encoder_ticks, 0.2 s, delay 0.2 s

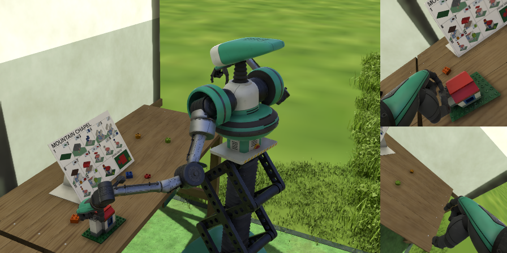R joints 23 60 13 117 75 -94 0, 440 -349 1092, 0 0 -100, 92 39 0, 49, tips 15 3 124, 15 91 125, 7 44 74, -10 40 66, -22 39 59. L joints -27 37 80 71 73 -83 -52, 120 726 858, 5 -13 -99, -96 -28 -1, 8, tips 18 -31 105, 18 -63 107, 7 -45 62, -11 -43 56, -22 -41 51. Torso joints 282. Base. Camera -912 1282 1798, 63 -65 -43, -71 -71 3
2314,2727,2197,3383,2899,978,2048,49,15,3,124,15,91,125,7,44,74,-10,40,66,-22,39,59,1741,2463,2959,2861,2878,1101,1451,8,18,-31,105,18,-63,107,7,-45,62,-11,-43,56,-22,-41,51,282,0,0,2048

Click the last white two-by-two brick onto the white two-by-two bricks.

2313,2727,2197,3383,2899,979,2048,49,15,4,125,15,91,125,7,44,74,-10,40,66,-21,38,59,1727,2468,2968,2886,2886,1088,1478,12,18,-29,105,18,-66,107,7,-44,63,-10,-42,56,-21,-41,51,282,0,0,2048
